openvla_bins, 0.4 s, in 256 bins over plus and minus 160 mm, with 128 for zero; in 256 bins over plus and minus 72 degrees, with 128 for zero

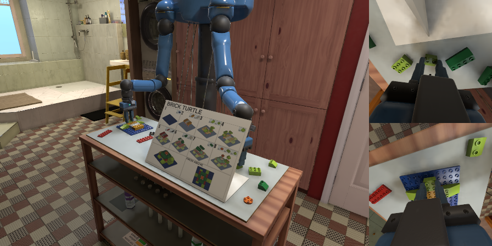R -352 -18 1445, 0 93 36, 71 -25 65, 25. L 236 166 994, 0 93 36, -52 -31 79, 30. Base. Camera 554, 0 -93 -36

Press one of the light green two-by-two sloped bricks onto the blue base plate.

128 128 128 128 128 128 94 128 128 128 128 128 128 36 128 128 128
